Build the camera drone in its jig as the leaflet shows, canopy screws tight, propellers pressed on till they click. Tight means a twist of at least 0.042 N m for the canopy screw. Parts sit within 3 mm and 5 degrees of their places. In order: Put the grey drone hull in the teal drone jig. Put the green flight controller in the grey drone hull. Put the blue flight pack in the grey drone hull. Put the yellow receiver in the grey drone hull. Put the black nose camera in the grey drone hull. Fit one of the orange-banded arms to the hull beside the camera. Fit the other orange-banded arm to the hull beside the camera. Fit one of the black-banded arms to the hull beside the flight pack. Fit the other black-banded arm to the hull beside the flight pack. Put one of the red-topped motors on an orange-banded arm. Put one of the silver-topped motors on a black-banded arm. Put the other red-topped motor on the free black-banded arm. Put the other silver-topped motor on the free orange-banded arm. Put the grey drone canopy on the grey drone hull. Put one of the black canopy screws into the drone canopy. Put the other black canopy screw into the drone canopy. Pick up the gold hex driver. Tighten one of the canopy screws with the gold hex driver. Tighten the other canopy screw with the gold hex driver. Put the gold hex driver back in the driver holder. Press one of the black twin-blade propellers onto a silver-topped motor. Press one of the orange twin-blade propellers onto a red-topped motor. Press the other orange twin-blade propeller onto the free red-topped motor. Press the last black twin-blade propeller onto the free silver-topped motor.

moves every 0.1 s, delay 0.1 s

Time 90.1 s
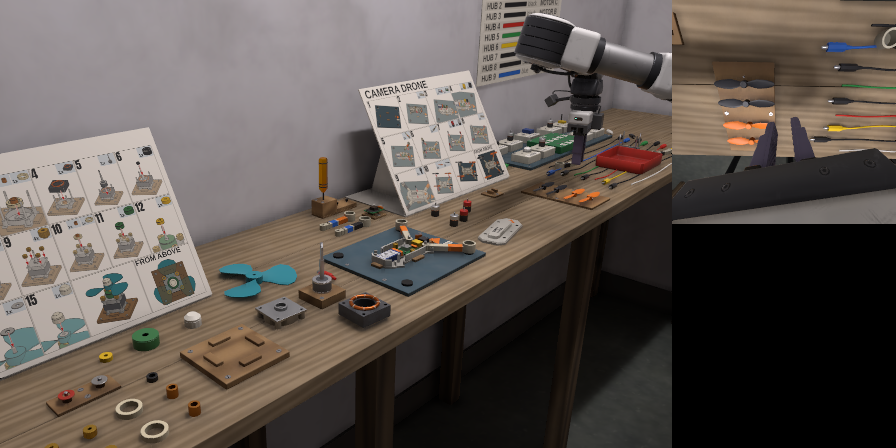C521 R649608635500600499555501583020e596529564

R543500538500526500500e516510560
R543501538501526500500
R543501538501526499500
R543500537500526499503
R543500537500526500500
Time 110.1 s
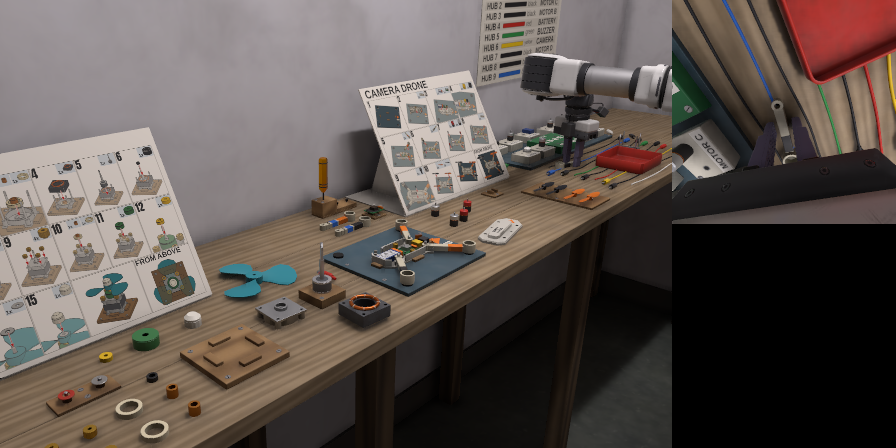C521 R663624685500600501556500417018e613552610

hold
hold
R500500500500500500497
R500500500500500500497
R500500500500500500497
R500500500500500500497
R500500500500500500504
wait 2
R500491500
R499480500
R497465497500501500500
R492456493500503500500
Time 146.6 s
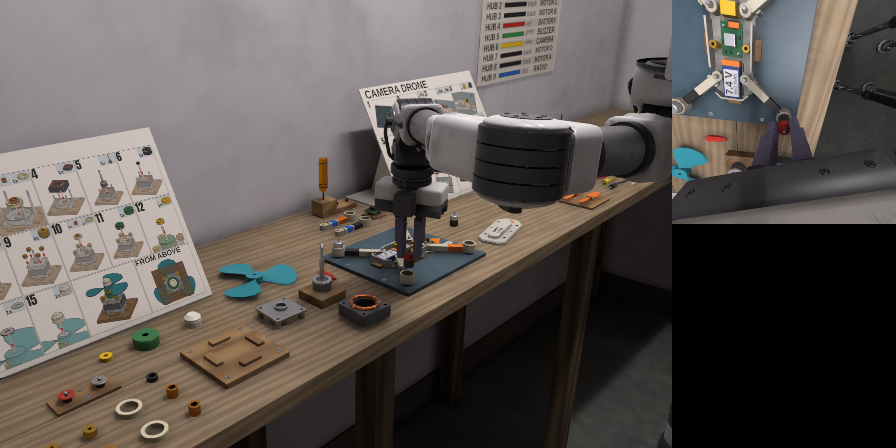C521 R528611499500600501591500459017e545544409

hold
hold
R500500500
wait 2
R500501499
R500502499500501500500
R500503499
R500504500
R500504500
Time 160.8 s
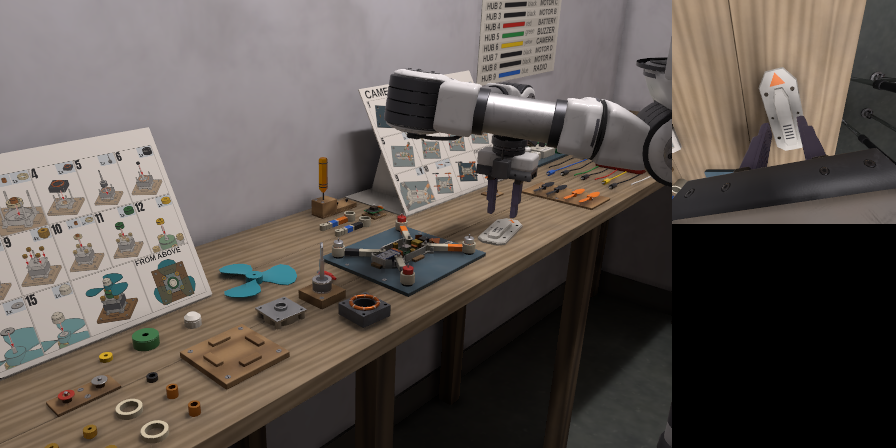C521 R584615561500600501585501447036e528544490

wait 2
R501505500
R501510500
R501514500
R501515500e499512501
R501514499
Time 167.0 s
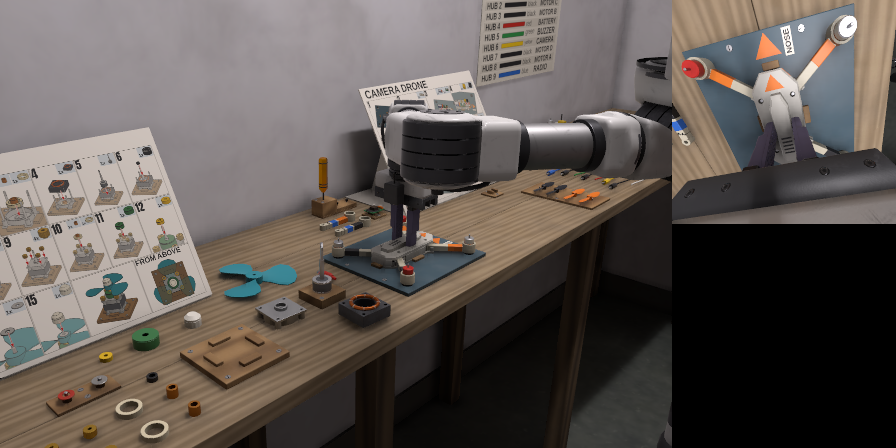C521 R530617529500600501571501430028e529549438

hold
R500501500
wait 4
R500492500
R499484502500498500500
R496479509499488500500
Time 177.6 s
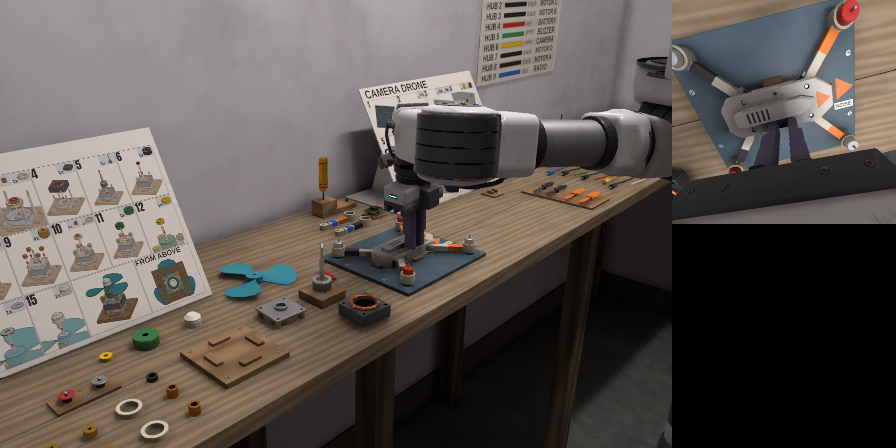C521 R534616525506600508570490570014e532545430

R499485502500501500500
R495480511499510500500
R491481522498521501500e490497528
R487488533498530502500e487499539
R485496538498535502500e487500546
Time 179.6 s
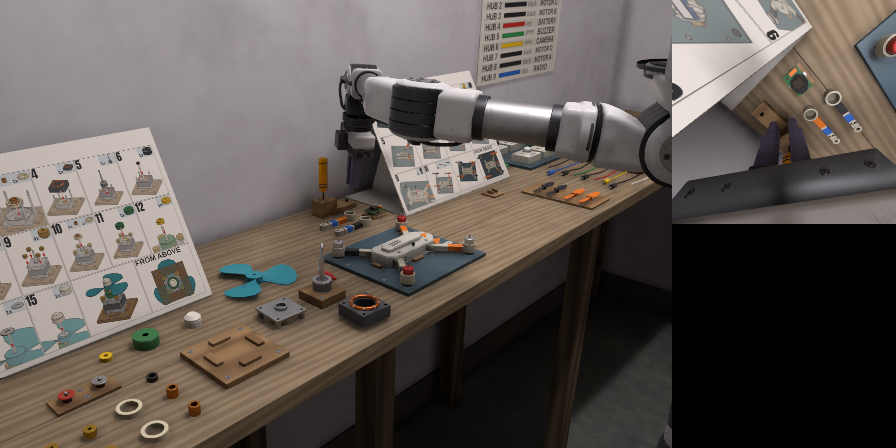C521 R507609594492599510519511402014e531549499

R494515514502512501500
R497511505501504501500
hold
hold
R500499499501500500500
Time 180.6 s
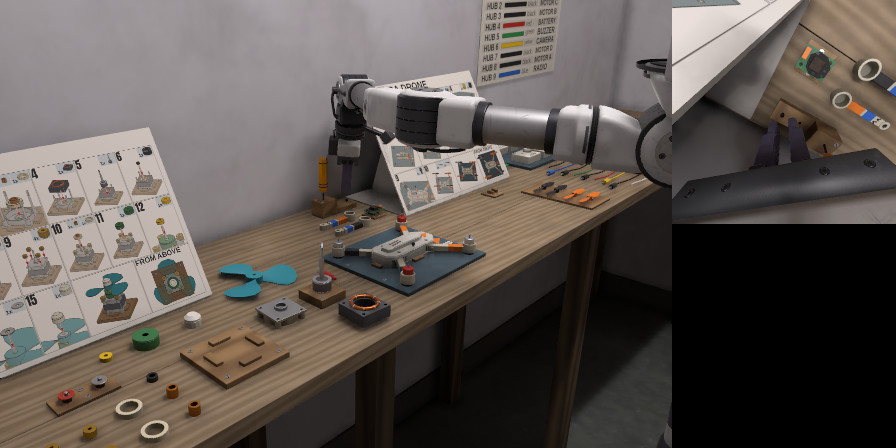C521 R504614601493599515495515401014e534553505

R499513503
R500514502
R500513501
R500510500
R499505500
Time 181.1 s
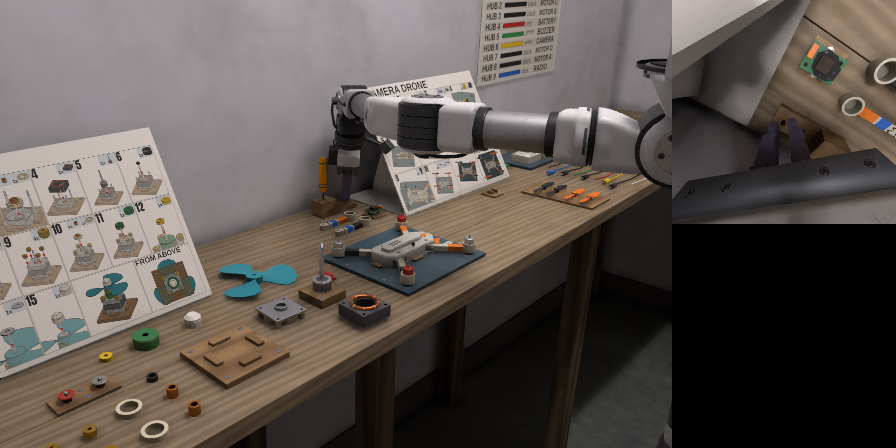C521 R504620602494599515495515401014e534556507

hold
R500501500500500500486
hold
hold
hold
hold
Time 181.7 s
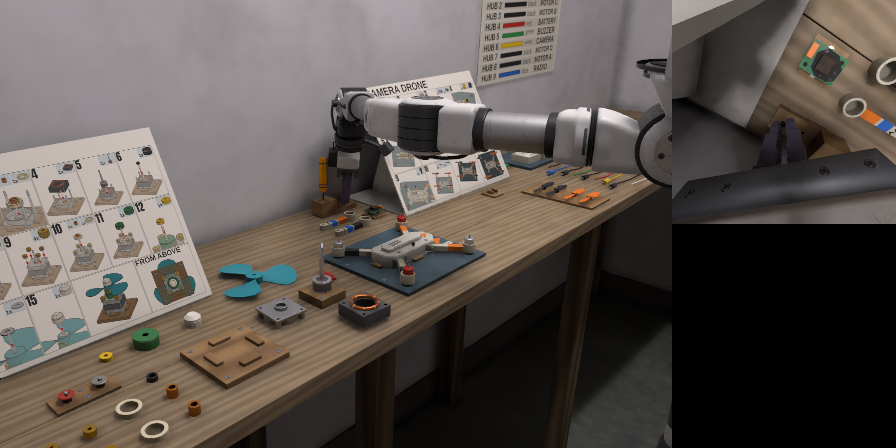C521 R504621602493599515495515401006e534557507

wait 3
R500492500
R500482500
R501467495500502500500
R504460487500504500500
R509469471499509500500
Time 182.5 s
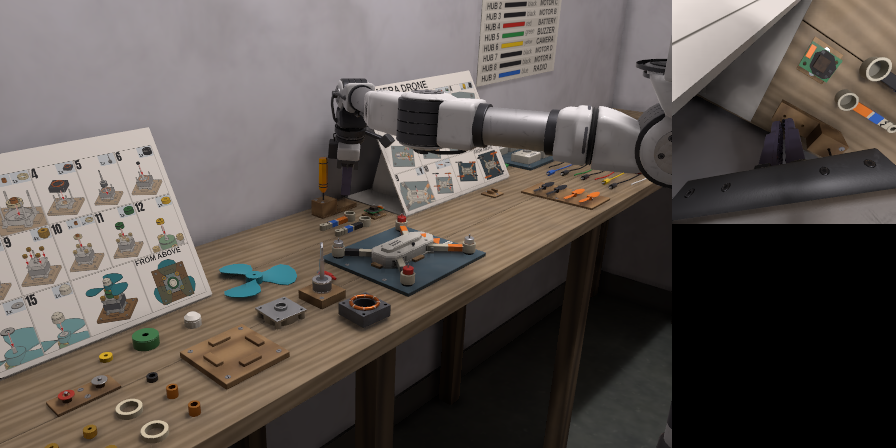C521 R504614602494599515494515401006e534553506

R514485456498513500500
R516497447498516500500
R518500446498516499500
R518500446498516499500
R518500446498517500500
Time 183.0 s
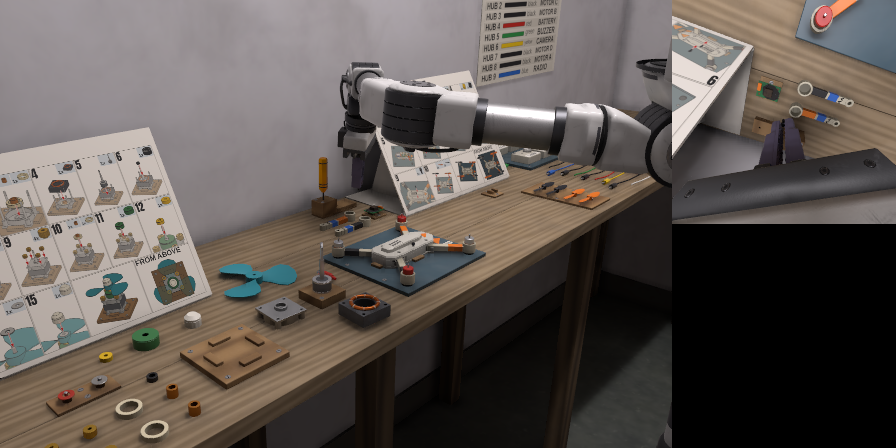C521 R511606580496599515472513405006e526547482

R517501445498517500500
R518501446498517500500
R518501446498517500500e504503448
R517501446498516500500
R516506449498515500500
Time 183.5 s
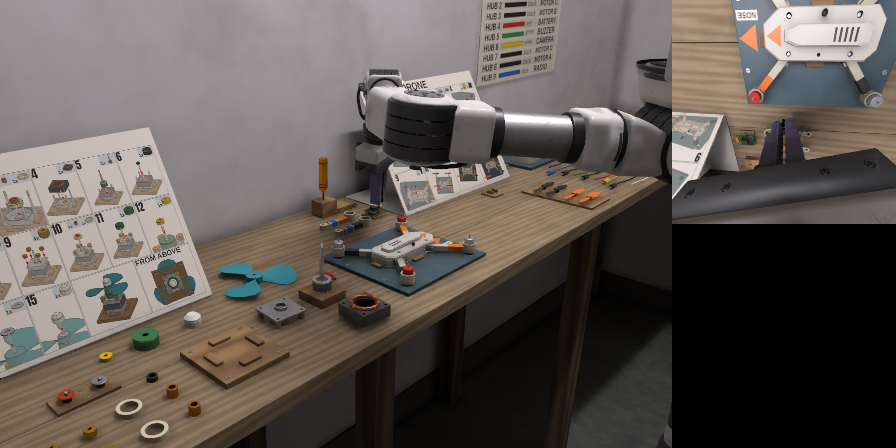C521 R520606552498599513445510417006e526547454

R515511455498514500500
R510517470499510500500
R504518486
R501513496
hold
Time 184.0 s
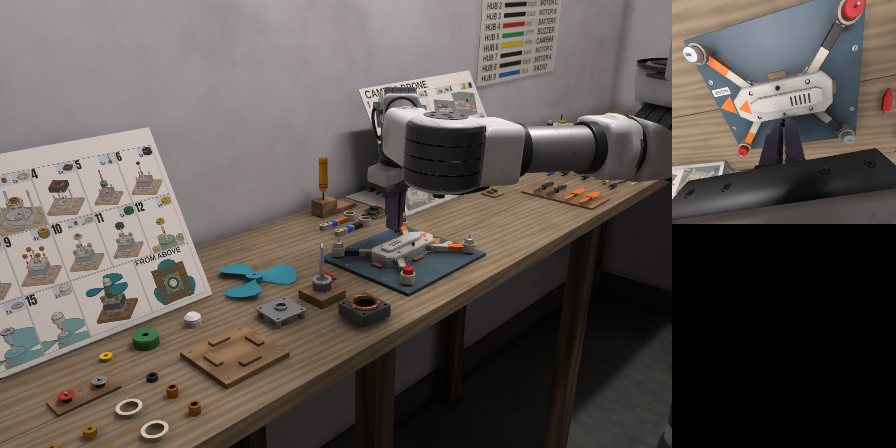C521 R526612534500599511430508429006e530550436

hold
hold
hold
R500500500500501500500
hold
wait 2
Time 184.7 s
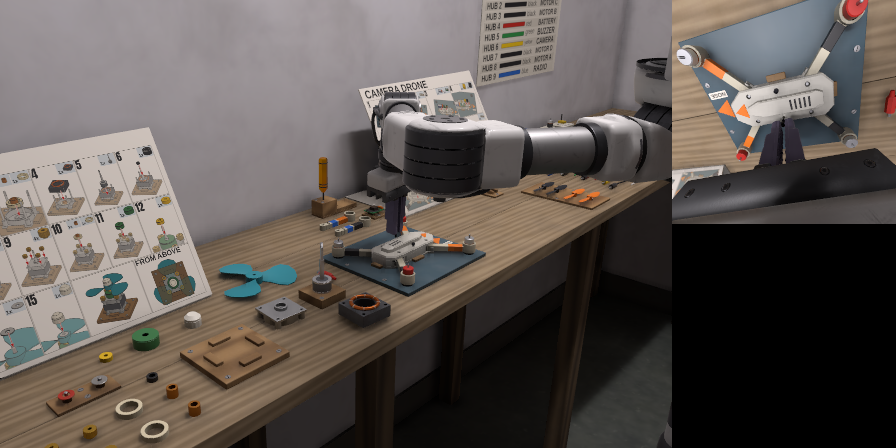C521 R526613533500599511430508429006e530550436

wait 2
R500501500498500499500
R500501500497500499500
R500502500496500499500
R500502500497500499500
R500503500
R500503500
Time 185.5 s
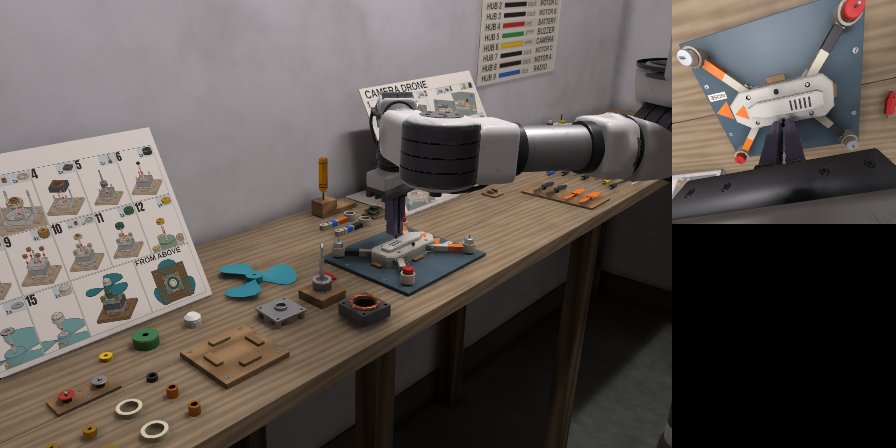C521 R526613533502600507430506429006e529549439

R500503500
R500503500
hold
hold
hold
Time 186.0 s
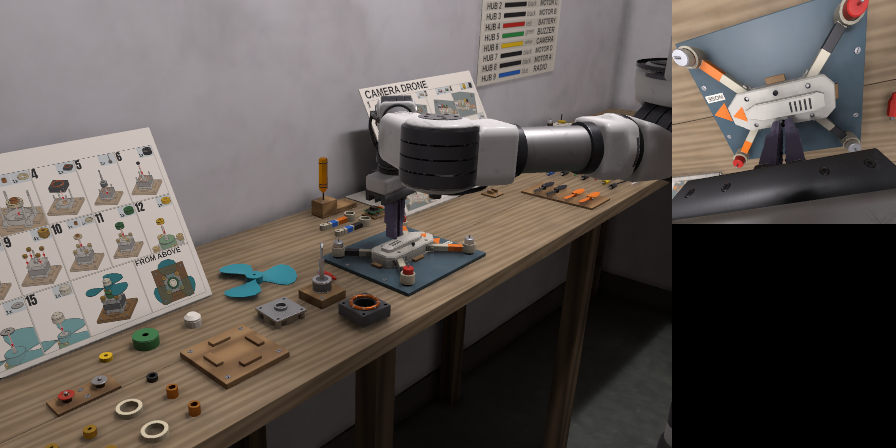C521 R526615533502600506430506429006e529550439

R500501500
R500503500
R500504500
R500504500499500500510
R500502500499500500508
hold
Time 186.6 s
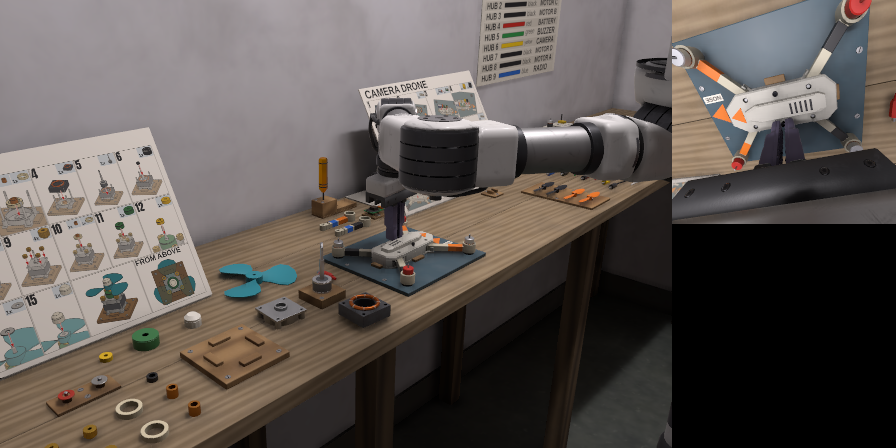C521 R526616533502600506430506429006e529551439

hold
hold
hold
hold
hold
R500491500
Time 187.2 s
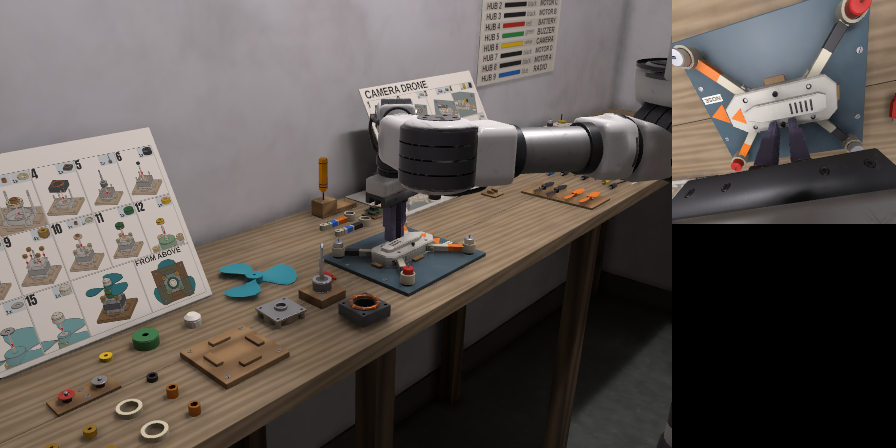C521 R526616533502600506430505429014e529551440

R500480500
R500464500
R500452501
R498445503
R495447508500500500504
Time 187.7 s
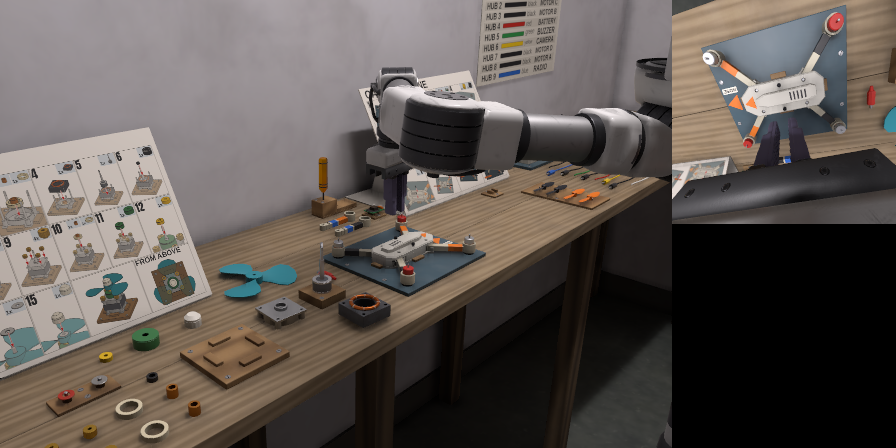C521 R526600534502600506430505429014e529544439

R486461522
R477477537499500500508
R471491547
R470498549498500501504
R469501549
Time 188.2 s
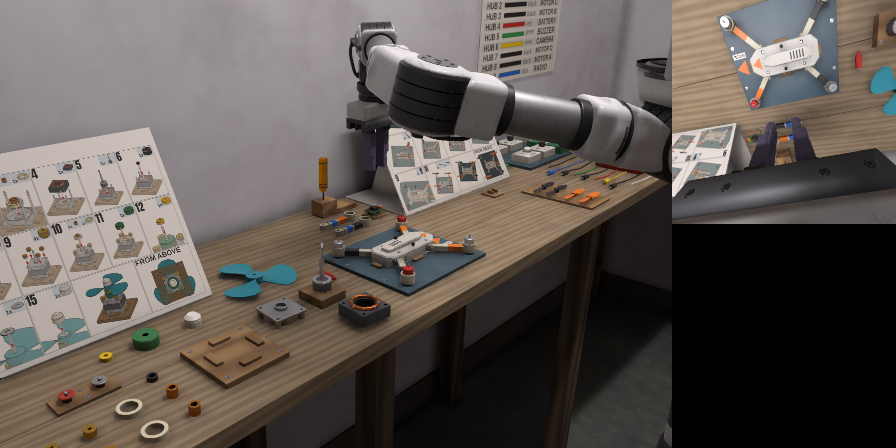C521 R516585550502600505430505429026e527535454

R469501550499500501504
R468501549499500501500
R468501549499500502503
R469502549499500502500
R471504546499500502500
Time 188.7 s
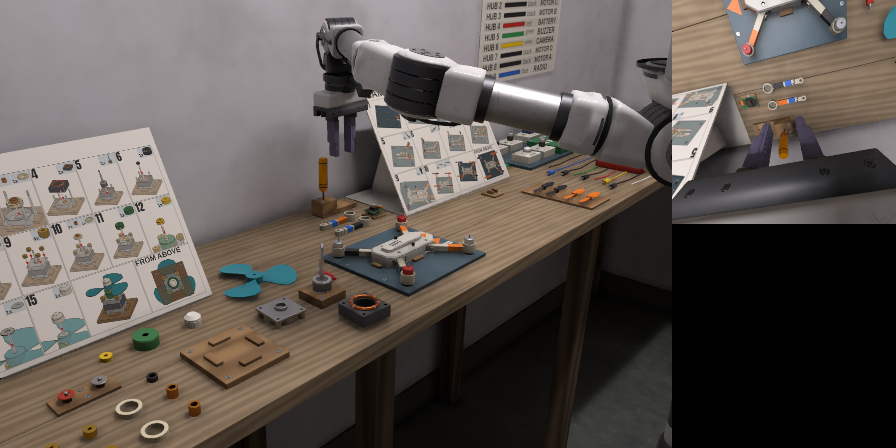C521 R498585577501600501430502429033e530537493

R478508534
R486511520
R493508508
hold
hold
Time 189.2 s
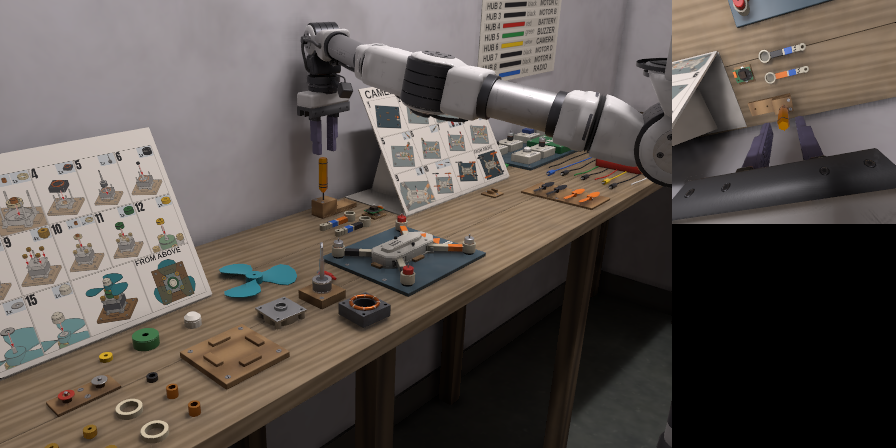C521 R492588587500600501430501429033e536540508

R499501500
hold
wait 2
R499505503
R498512505
R499520505
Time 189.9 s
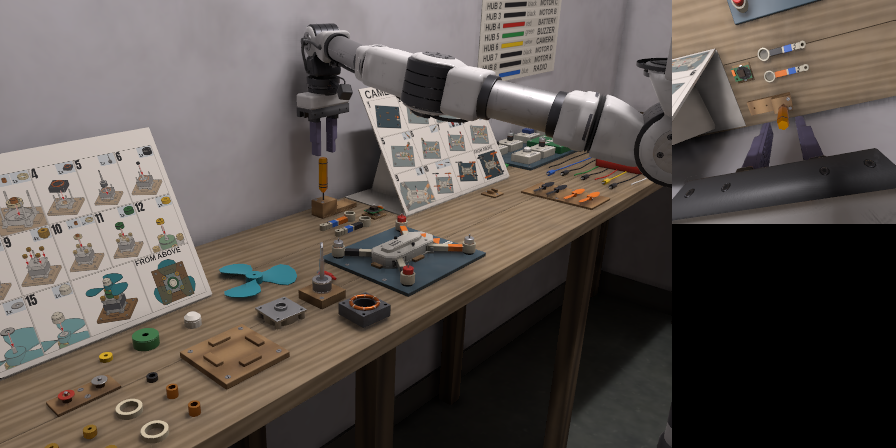C521 R492590588500600501430501429033e537540509

R499523502
R499521501
R500517500
R500510500
hold
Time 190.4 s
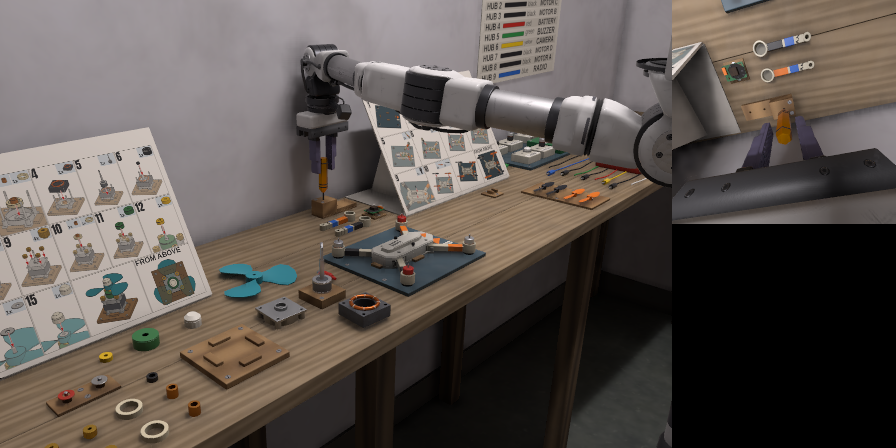C521 R492600589500600501430501429033e536545510

hold
R500500500500500500475
hold
hold
hold
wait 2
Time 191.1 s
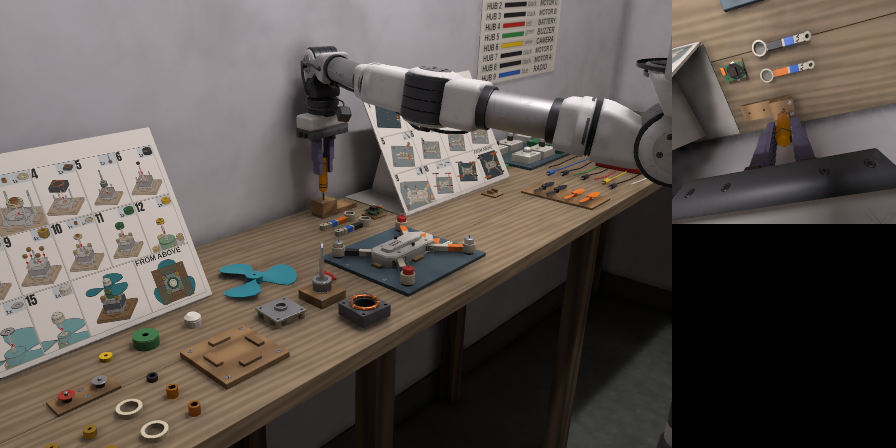C521 R491600589500600501430501429017e536546510

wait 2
R501491500
R501481500500499500500
R501468498500495500500
R503461495500489500500
R506469490499478500500
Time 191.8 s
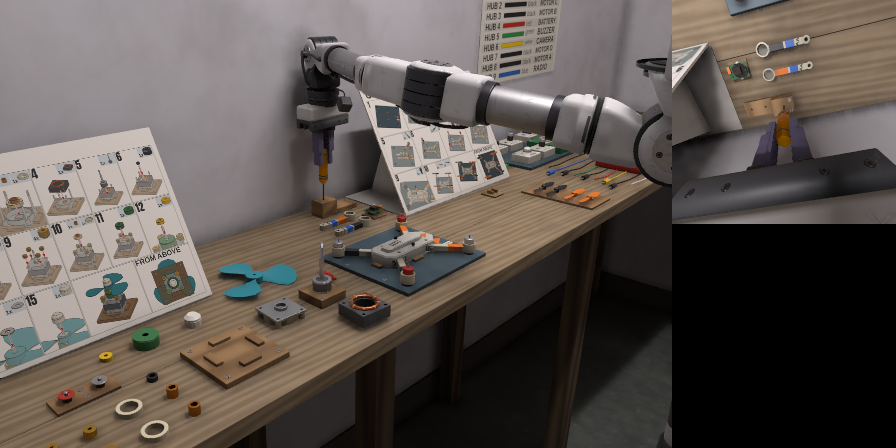C521 R492593589500600501432501427017e537542510

R508484486499467500500
R509496484500462500500
R510499483500461500500
R510500483500460500500
R510500484500460500500
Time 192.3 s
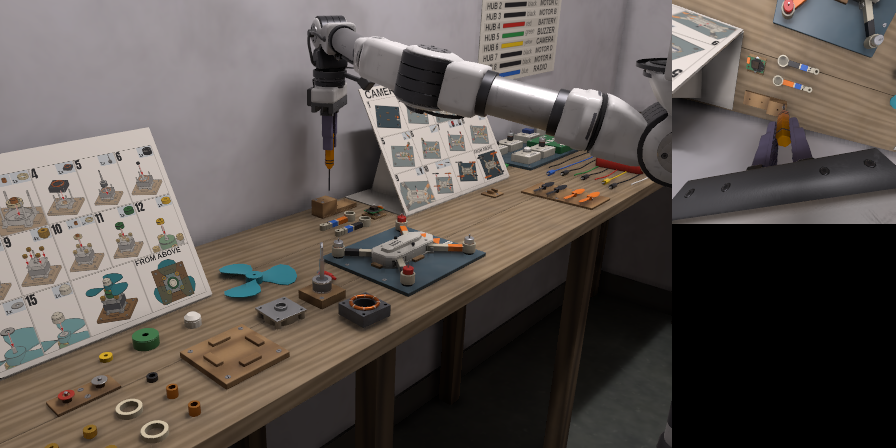C521 R496585581499600500487500401017e532536497

R510500484500460500500
R510500484500461500500
R510500483500461500500
R510500483500460499500
R510499484500460499500
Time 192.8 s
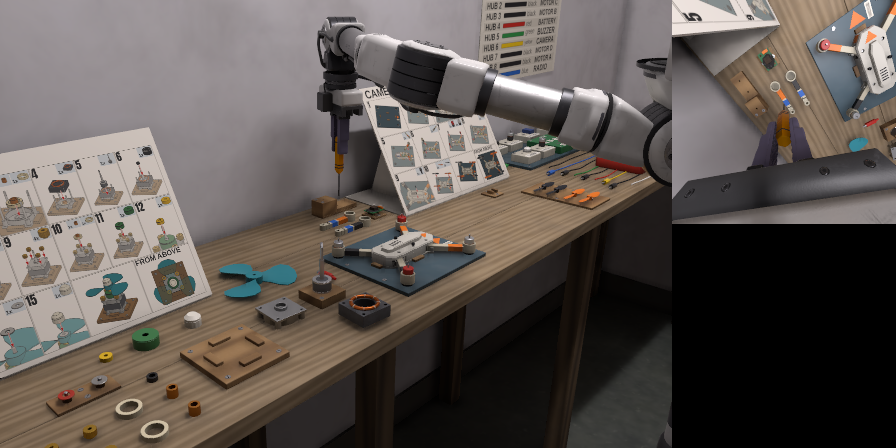C521 R501585573499600500549500413017e530534488

R510499484500461500500
R510500484500461500500
R510500483500460500500
R510500483500460500500
R510500484500461500500
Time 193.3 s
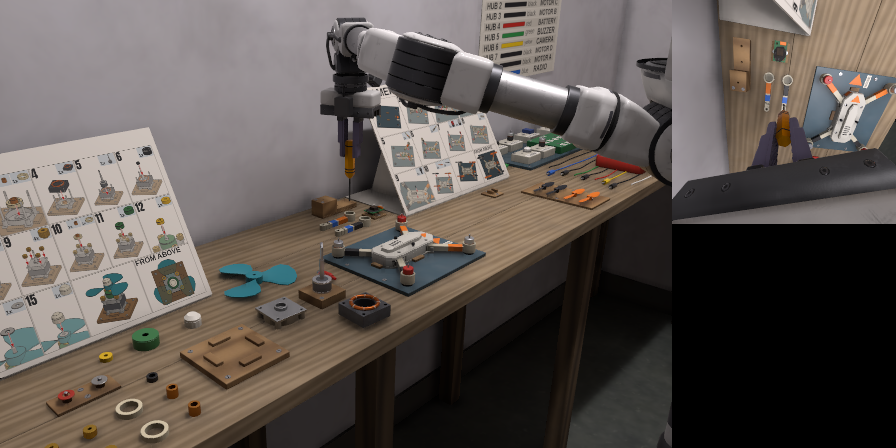C521 R506585565500600500594500466017e529530477

R510500484500461500500
R510500484500460500500
R510499483500460500500
R510500484500461500500
R510500484500461500500e500500482
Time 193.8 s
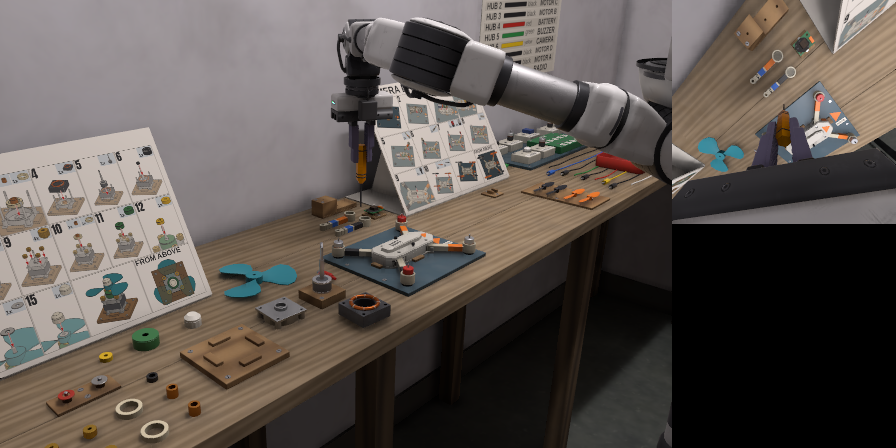C521 R511585556500600500593500536017e529525468

R510500484500460500500e499503482
R510500484500460500500e500502482
R510499484500461500500e500504482
R510499484500461500500e502500482
R510500484500460499500e503497483
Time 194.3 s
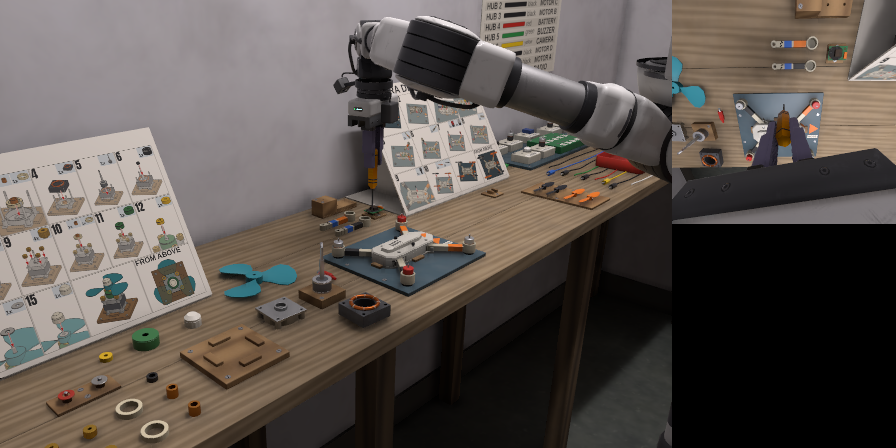C521 R517585548500600500548500588017e530525458

R510500484500460500500e501504483
R510500484500461500500e502503482
R510501483500461500500e505495483
R510501484499461500500e504497484
R510502484500460500500e502504484
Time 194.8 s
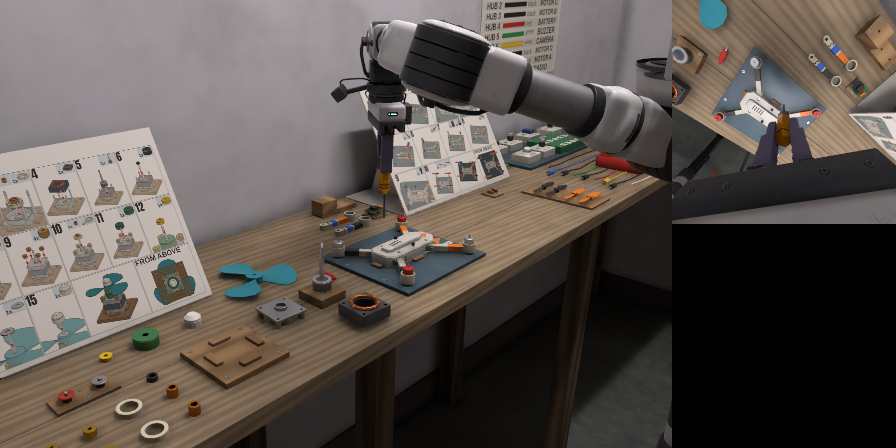C521 R522585540500600501479499598017e531524449

R510505484500462500500e503503485
R508509487500470500500e504498488
R505511492500480500500
R502508496500489500500
hold
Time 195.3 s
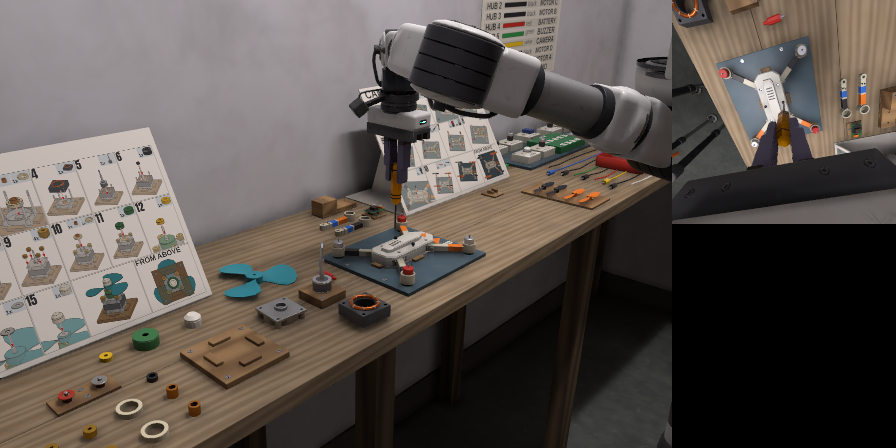C521 R526588533500600501429499571017e533524442

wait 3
R500500500
hold
hold
R500501500500505500500
R500501500500510500500
